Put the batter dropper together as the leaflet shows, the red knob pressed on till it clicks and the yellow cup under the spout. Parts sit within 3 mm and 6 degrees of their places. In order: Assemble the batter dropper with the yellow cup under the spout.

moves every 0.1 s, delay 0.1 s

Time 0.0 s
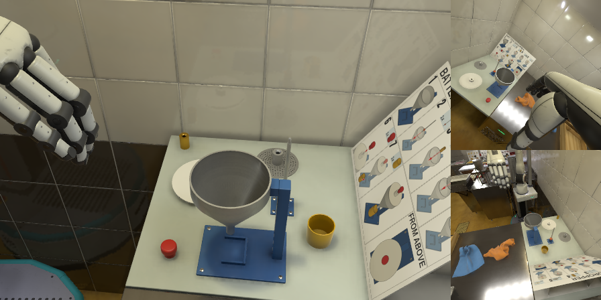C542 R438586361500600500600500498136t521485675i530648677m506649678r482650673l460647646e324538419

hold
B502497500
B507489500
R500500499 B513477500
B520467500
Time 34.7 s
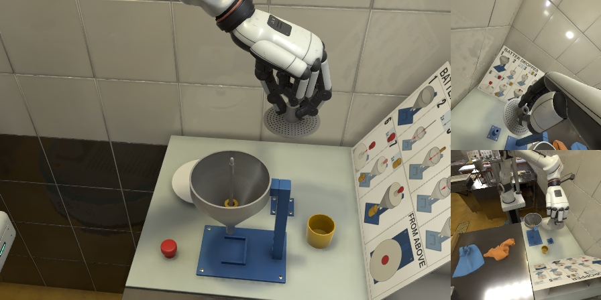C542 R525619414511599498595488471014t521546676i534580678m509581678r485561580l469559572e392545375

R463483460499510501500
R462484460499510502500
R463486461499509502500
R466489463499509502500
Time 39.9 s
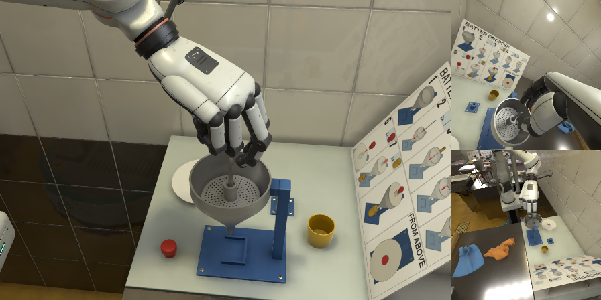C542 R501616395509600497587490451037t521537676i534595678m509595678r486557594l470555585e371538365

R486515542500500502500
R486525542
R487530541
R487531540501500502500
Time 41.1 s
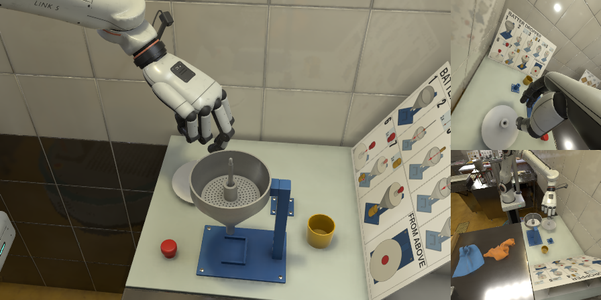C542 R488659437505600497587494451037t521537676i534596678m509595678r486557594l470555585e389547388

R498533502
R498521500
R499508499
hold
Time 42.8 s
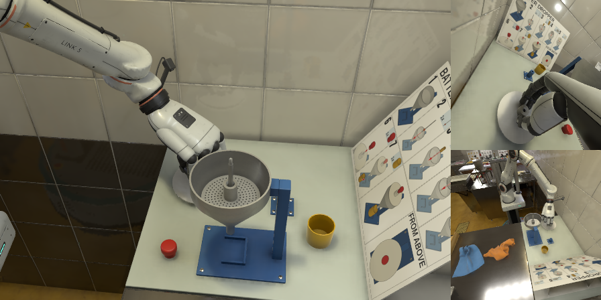C542 R487682438505600498587495451025t521542677i534589678m509588679r486557594l470555585e396553395

Ri500496500m500500499
Ri500495500
Rt500503499i499499499m500497499
Rt501510498i499497499m500494499r500501497l500501497
Rt502517496i498495498m500492497r500500496l501500496
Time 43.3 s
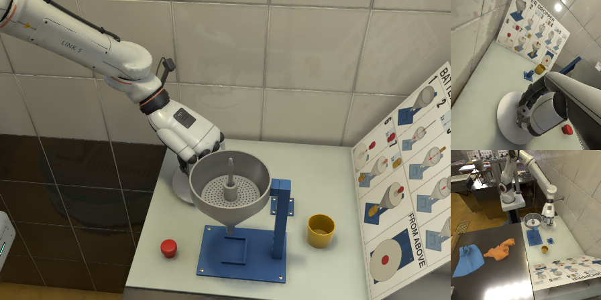C542 R487682438505600498587495451023t521543676i534586678m509587678r486557593l470555584e396553395

Rt502518496i499493498m499491497r500500496l501501496
R500499499i499492498r500500496l501501496
R500492499r500500496l501501496
R499482499m500491496r500501496
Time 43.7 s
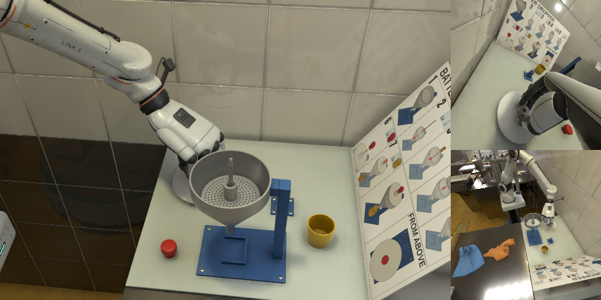C542 R487681438505600498587495451020t522545676i534586678m508587678r486557587l470557578e395553395

R499466499t500516495i498492497r500501496l500501497
R499455499r500501496l500501497
R499448499
R499446498m500492497r499501497l500501497
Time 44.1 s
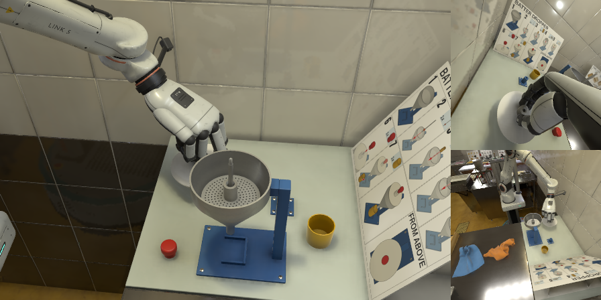C542 R487664438505600498587495451020t522544676i533586678m509586678r486558583l470558575e389547389

R499445498
R500446497r499502498l500501498
R501447493499502501500
R503448487499505501500
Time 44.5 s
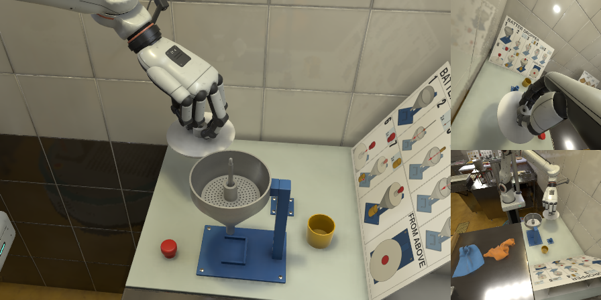C542 R487641436505600497586494450020t522544676i533586678m509586678r485560580l469559572e383543382

R506451480500508500500r500502499l500501500
R508455473500511500500
R510463465500514501500
R512469460500516500500
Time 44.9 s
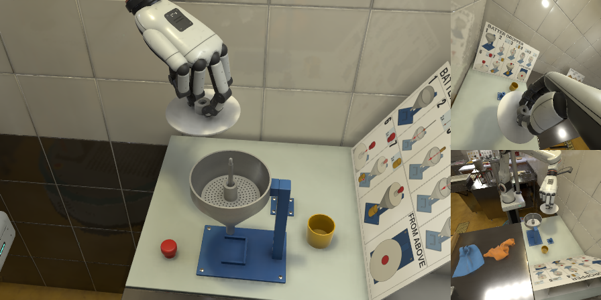C542 R491620423504600497575495434020t522544676i533586678m509586678r486561580l469560572e381542378

R514477456499517500500
R514483455499518500500
R514487455499519500500
R514490455499519500500
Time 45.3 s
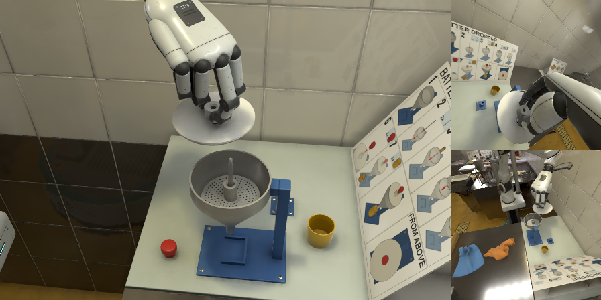C542 R496613407503600497558495419020t522544676i533586678m509586678r486561580l469560572e384542376

R514493457499518500500t499516496i499493498
R512498461499516501500
R508505474499512500500
R503511487499507500500
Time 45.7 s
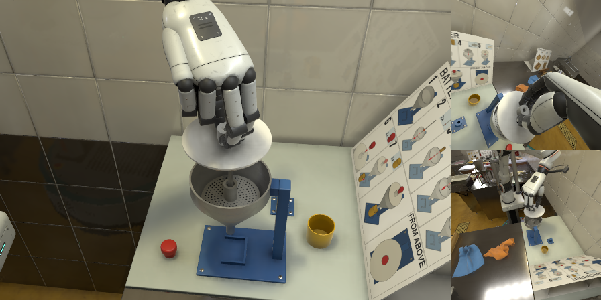C542 R502613391502600496537496407021t521544677i534586678m509586678r486561580l469560572e390544375

R500509495
R499503497499501500500
R499499499
hold
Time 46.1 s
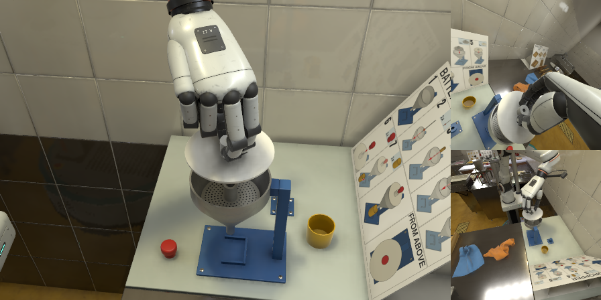C542 R502615390502600495535495407021t521544677i534586678m509586678r486561580l469560572e391545376

R499500499
R500503500
R501506501501500501500
R500509500
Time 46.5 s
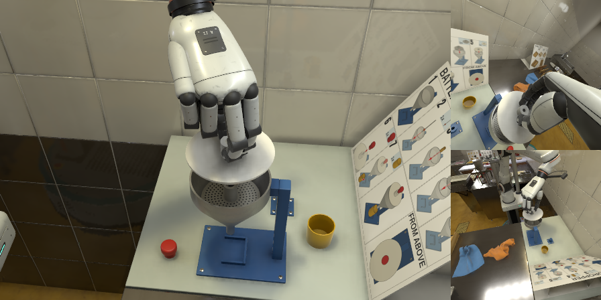C542 R502617391501600496535496407021t521544677i534586678m509586678r486561580l469560572e392545376

R499511499501500500500
R499513499
R499515498
R498518498
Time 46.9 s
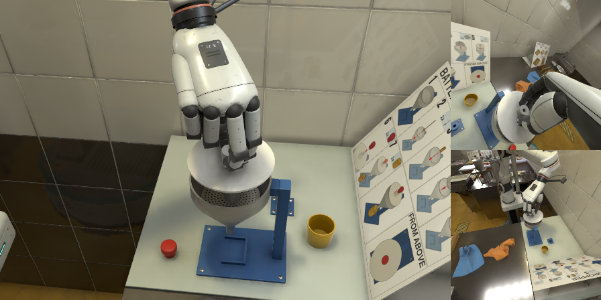C542 R502623391501600496536496407021t521544677i534586678m509586678r486561580l469560572e393545376

R498520498
R499516499
R499510499t499512496i499495498m500493497
R499504499t500504499i500498499m500498499
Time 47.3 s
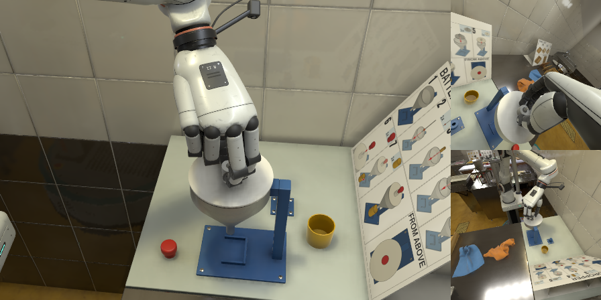C542 R502630391501600496535496407021t521544676i534586678m509586678r486561580l469560572e394546377

Rt500499500i500501500m500501500
Rt500499500i500501500m500501500
Rt500498500i500502500m500502500
Rt500498500i500503500m500502500
Rt500496500i500504500m500504500
Rt500495500
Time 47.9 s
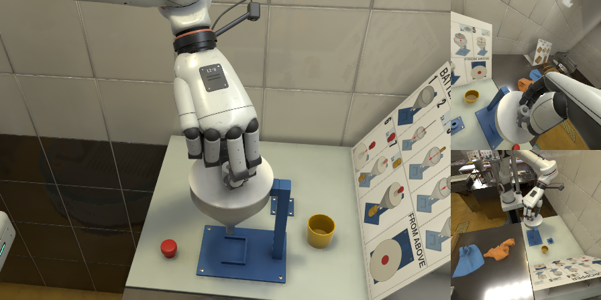C542 R502630391501600497535497407026t522542676i534589678m509589678r486561580l469560572e394546377

Rt500495500
Rt500495500
Rt500496501
hold
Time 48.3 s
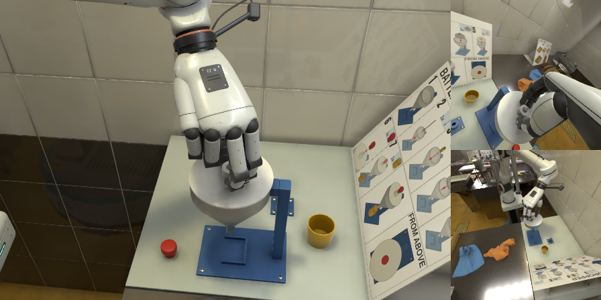C542 R502630391501600497535497407033t522538676i534591678m509592678r486561580l469560572e394546377

hold
R498492499
R497483499t500495500i500504500m500504500r501499502l500499502
R492470499t500499500i500505500r500500505l500497507
R483466499m500504500r500498505l500498505
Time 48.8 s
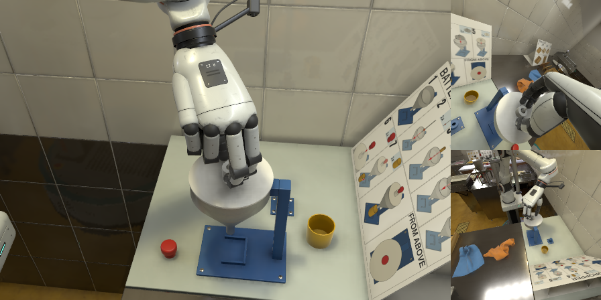C542 R501624391501600497535497407040t521534677i534595678m509595678r486561582l468558575e392545376

R466478498t500502500r500495506l501498507
R453497498499500500500r500496506l502499505
R449512498r500498505l502498504
R452522498499501500500l501500502
